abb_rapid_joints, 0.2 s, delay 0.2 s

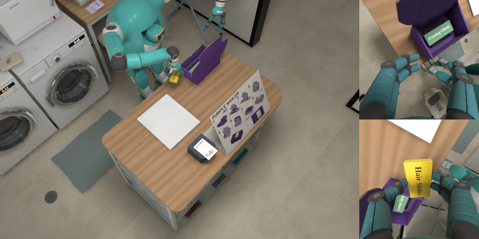R joints 110 62 -93 109 -69 74 44, 414 -138 1016, -4 7 -100, -94 -35 2, 44, tips 0 -31 145, 12 30 146, -12 31 146. L joints 100 98 -86 113 -57 63 -96, 424 285 1073, 18 -43 -89, -61 -75 24, 68, tips 0 80 144, 12 -7 145, -12 -4 143. Torso joints 483. Base. Camera 1205 -1013 2575, -32 36 -87, 79 62 -4
T_ROB_R: MoveAbsJ [110.1,62.4,-93.4,109.3,-68.8,74.1,44.2], vmax, fine, tool0;
T_ROB_R: g_MoveTo 44.1;
T_ROB_R: Set_thumb [0.0,-30.7,145.2];
T_ROB_R: Set_index [11.5,30.5,146.5];
T_ROB_R: Set_middle [-11.5,30.5,146.3];
T_ROB_L: MoveAbsJ [99.7,98.2,-86.1,113.0,-57.1,62.7,-96.1], vmax, fine, tool0;
T_ROB_L: g_MoveTo 68.5;
T_ROB_L: Set_thumb [0.0,80.0,143.8];
T_ROB_L: Set_index [11.5,-7.3,144.9];
T_ROB_L: Set_middle [-11.5,-3.9,143.5];
Set_torso [483.4];
Set_base [0.0,0.0,0.0];

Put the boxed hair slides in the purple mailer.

T_ROB_R: MoveAbsJ [113.8,47.6,-93.7,104.3,-68.9,70.3,66.6], vmax, fine, tool0;
T_ROB_R: g_MoveTo 29.1;
T_ROB_R: Set_thumb [0.0,-14.2,140.3];
T_ROB_R: Set_index [11.5,16.9,143.5];
T_ROB_R: Set_middle [-11.5,17.0,143.4];
T_ROB_L: MoveAbsJ [100.0,98.5,-85.9,113.2,-57.1,62.8,-96.0], vmax, fine, tool0;
T_ROB_L: g_MoveTo 68.0;
T_ROB_L: Set_thumb [0.0,80.0,143.7];
T_ROB_L: Set_index [11.5,-7.1,144.8];
T_ROB_L: Set_middle [-11.5,-4.1,143.9];
Set_torso [482.4];
